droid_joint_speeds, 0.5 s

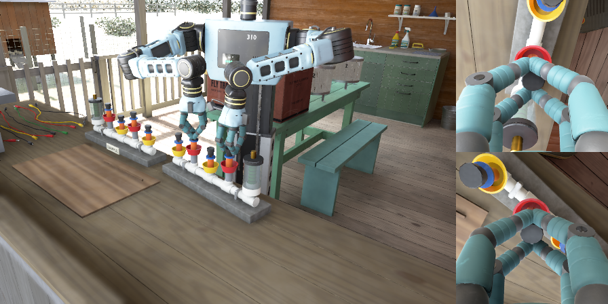R joints 71 29 -76 104 -101 100 149, 417 -72 1058, -9 -2 -100, -22 98 0, 0, tips 19 -4 129, 19 5 131, -19 5 130, -19 -4 130. L joints 98 27 -108 88 -79 72 -138, 499 79 1058, -2 -8 -100, -96 27 0, 0, tips 20 3 129, 19 -6 130, -19 -5 130, -19 4 130. Torso joints 835. Base. Camera 1413 355 1465, -88 -27 -40, -31 95 3

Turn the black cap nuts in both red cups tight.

[-0.02, 0.01, 0.02, 0.01, 0.00, 0.00, 0.19, 1.00, 0.000, 0.000, 0.000, 0.000, 0.000, 0.000, 0.000, 0.000, 0.000, 0.000, 0.000, 0.000, -0.02, -0.01, 0.02, -0.02, 0.00, 0.03, -0.21, 1.00, 0.000, 0.000, 0.000, 0.000, 0.000, 0.000, 0.000, 0.000, 0.000, 0.000, 0.000, 0.000, 0.000, 0.000, 0.000, 0.000]
